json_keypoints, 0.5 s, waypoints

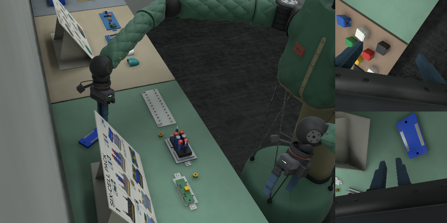R 1017 -166 901, 15 27 -95, 24 -94 -23, 20. L 677 469 974, 41 9 -91, -90 -7 -42, 110. Base. Camera 1331 958 1886, -36 -68 -64, -89 46 2
{"right": {"points": [998.8, -199.2, 1015.3, 1012.2, -147.4, 906.0, 1021.6, -185.2, 896.6]}, "left": {"points": [627.4, 457.8, 1082.7, 618.2, 464.7, 946.7, 735.9, 473.1, 1001.4]}, "base": [0.0, 0.0, 0.000]}

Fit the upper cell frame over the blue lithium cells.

{"right": {"points": [1017.4, -219.4, 956.4, 1053.4, -179.2, 847.3, 1071.0, -215.2, 847.3]}, "left": {"points": [627.6, 457.7, 1082.5, 618.4, 464.6, 946.5, 736.1, 473.0, 1001.1]}}
